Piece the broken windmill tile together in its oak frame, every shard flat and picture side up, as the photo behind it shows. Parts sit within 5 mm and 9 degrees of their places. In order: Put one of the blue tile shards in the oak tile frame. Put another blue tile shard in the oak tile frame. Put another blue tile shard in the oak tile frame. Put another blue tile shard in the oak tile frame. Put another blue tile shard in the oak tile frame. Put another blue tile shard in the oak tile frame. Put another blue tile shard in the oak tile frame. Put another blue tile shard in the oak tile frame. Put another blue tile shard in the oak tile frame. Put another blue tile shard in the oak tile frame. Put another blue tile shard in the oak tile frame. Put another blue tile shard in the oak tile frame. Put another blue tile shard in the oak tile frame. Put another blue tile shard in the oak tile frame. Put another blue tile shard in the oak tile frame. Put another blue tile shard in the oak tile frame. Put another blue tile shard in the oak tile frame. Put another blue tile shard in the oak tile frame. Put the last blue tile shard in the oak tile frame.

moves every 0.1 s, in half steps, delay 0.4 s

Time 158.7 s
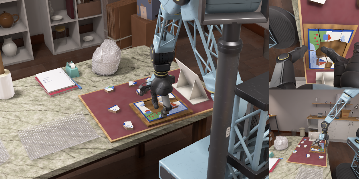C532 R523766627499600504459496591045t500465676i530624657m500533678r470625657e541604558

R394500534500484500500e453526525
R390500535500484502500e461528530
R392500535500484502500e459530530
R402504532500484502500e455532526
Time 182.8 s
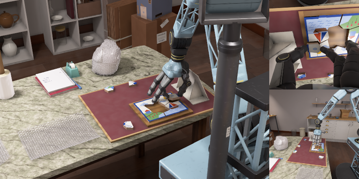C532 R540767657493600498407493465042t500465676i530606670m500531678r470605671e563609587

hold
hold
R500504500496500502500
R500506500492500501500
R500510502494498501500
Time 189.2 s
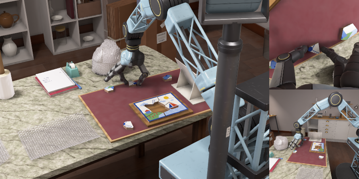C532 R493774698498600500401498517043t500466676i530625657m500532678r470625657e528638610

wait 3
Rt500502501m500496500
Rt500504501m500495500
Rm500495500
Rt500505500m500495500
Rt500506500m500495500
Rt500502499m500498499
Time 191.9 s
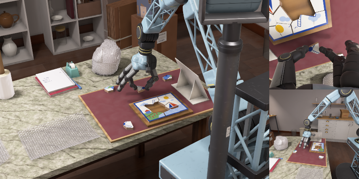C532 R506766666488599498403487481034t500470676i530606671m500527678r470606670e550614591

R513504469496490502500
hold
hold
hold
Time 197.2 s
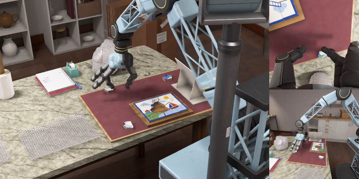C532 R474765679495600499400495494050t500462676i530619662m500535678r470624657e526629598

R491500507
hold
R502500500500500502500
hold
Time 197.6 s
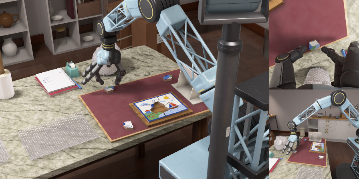C532 R464766687498600500400498502050t500462676i530619662m500535678r470624657e518638602

hold
hold
hold
R502514500
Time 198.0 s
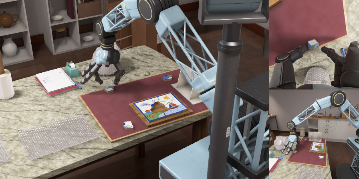C532 R464766687497600500400497502050t500462676i530619662m500535678r470624657e518638602

R502528502
R500536502
R500532500
R500524500
R500514500
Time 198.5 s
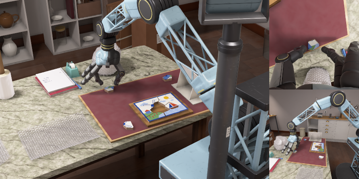C532 R464769687497600500400497502050t500462676i530619662m500535678r470624657e518639603

R500506500
hold
R500504500
hold
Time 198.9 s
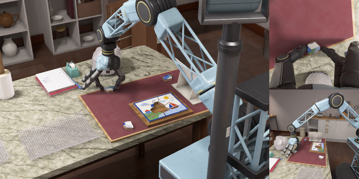C532 R464774688497600500400497502050t500462676i530619662m500535678r470624657e517642605

hold
R500502500
hold
R500500500
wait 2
Rt500504500m500496500
Rt500505500m500494500
hold
Rt500506500m500494500
Rt500501500m500499500
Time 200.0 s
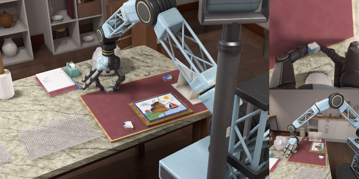C532 R464774688497600500400497502049t500463676i530619662m500535678r470624657e517642605

Rt500504499i500504496m500495498r500498502
Ri500501499m500493498r500494505
Rt500506499i500498501r500493506
R500498500t500505499i500498502r500492506
R500492500i500499501r500492506
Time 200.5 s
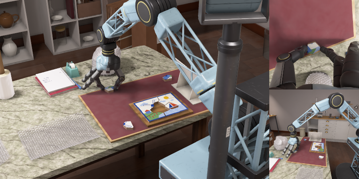C532 R464774688497600500400497502042t500466676i530619662m500530679r470624657e517642605

R500478500i500501499r500492506
R500464500i500501499r500493505
R506466497500506500500r500493505
R515482489500520500500i500497502
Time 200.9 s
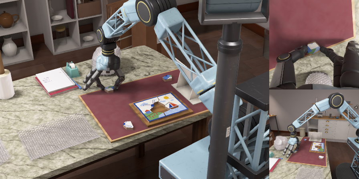C532 R464774688497600500400497502040t500466676i530613666m500530678r470615664e517641605

R526492479500538502500
R541496468500558502500
R552494461500574502500i500497502
R559494454500584502500e498458441
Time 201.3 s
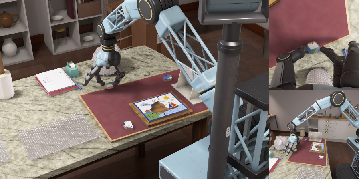C532 R466768687497600501400497509040t500466676i530614666m500530678r470607670e518638602

R563496450500588502500e495460435
R563496450502590502500
R563498452502590500500i500498501
R563498450502590500500
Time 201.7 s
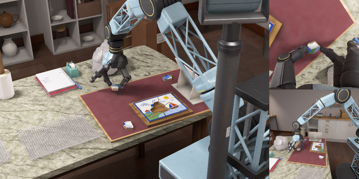C532 R476767678496600503419495558040t500466676i530610668m500530678r470606671e519629592

R559498452502584498500
R553498457502576498500i500498501
R548498463500570498500e496486461
R546500464500568498500e512482477
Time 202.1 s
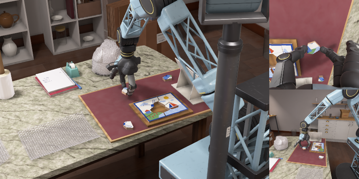C532 R490766667497600508475492596040t500466676i530608670m500530678r470606671e518622578

R546500464502568496500e524480484
R546500464502566496500e523482486
R546500464500566498500e523484488
R546500464500566498500e517486488
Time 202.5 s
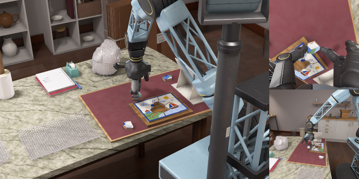C532 R501766659502599510530490595040t500466676i530606670m500530678r470606671e519618570

R546500464500568496500e515488489
R546502464500570496500e513490491
R548502465500570496500e517490494
R548502465500568496500e517490496
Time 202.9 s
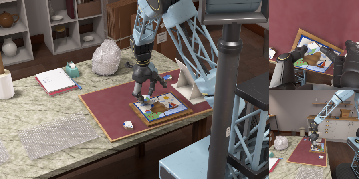C532 R511766651508599509572488568040t500466676i530606671m500530678r470606671e524614567

R546502464498566496500e513492495
R537504474498552498500e506496497
R524502482500534498500e500500498
R511500491500518498500e496500498
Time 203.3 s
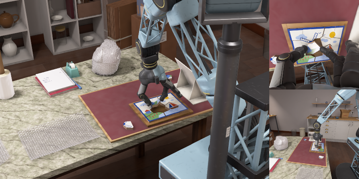C532 R522766642514599504596486522040t500466676i530606671m500530678r470606671e528611565

hold
hold
hold
R500500500
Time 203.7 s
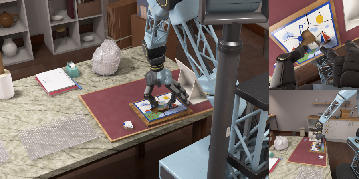C532 R527766638516599499599484494040t500466676i530606671m500530678r470606671e529610564

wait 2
R500504500
R500510500500500498500
R500514500
R500516500
R502514500
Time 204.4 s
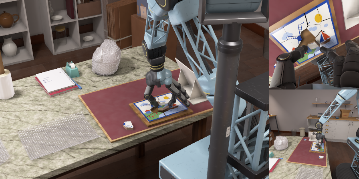C532 R527767638516599499599484494040t500466676i530606671m500530678r470606671e528611564

R502508500
R504504498
R506502499
hold
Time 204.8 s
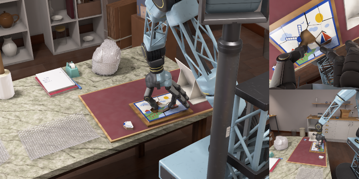C532 R527770638517599499598483494040t500466676i530606671m500530678r470606671e526612566

hold
hold
Rt500503499m500497499
Rt500501500m500499500
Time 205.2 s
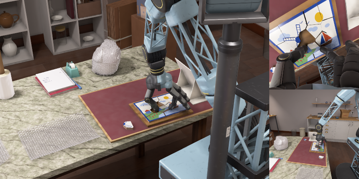C532 R528771638517599499598483494040t500466676i530606671m500530678r470606671e526612566

Rt500499500m500501500
hold
Rt500498500m500501500
Rt500497500i500505497m500503500r500505497
Rt500498500i500511492m500504500r500512492
Ri500514490r500513490
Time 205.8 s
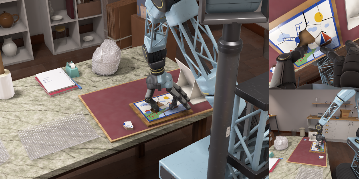C532 R528771638517599499598483494042t500466676i530606671m500531678r470606671e526612566

Ri500512491r500510492
Ri500509493r500505496
Rr500508493
Rr500509492
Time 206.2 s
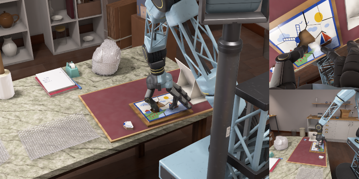C532 R528771638517599499598483494047t500464676i530615664m500534678r470617664e526612566

Rr500505496
Ri500501499r500505496
Rr500503497
R500496500t500497500m500503500r500501499
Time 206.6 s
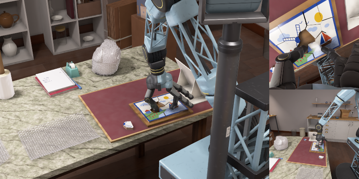C532 R528771638517599499598483494048t500463676i530624658m500535678r470621660e526612566

R500490500t500495500m500505500r500501499
R500482500
R500474500
R497476508500498500500e521490496
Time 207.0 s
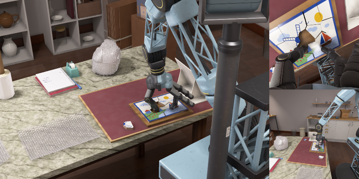C532 R528771638517599499598483494049t500463676i530624657m500535678r470623659e526612566

R490488521500494502500
R480498542500488502500
R468500561500482502500
R458500576500478504500
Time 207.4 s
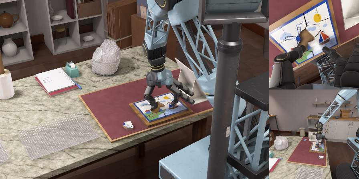C532 R528766638517599500598483495057t500459676i530625657m500539678r470623659e529610564

R455500590499476506500
R452500596499474506500
R450502595499474506500
R456500598501476506500
